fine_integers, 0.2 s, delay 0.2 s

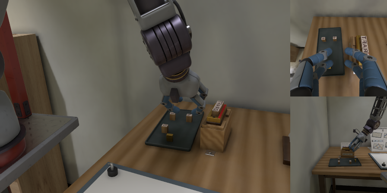R 694 280 891, 7 63 -78, 99 -11 0, 31, tips 18 -23 146, 18 23 146, -18 23 146, -18 -23 146. Base. Camera 776 -327 1148, -29 89 -35, 96 29 -6
69351,27992,89141,-19372,-17370,-6872,3062,1842,-2325,14647,1842,2337,14640,-1842,2344,14624,-1842,-2316,14646,0,0,0

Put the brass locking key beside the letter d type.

65062,27451,84953,-19145,-17718,-6569,3081,1842,-2325,14652,1842,2354,14649,-1842,2312,14621,-1842,-2285,14642,-9,-22,-2
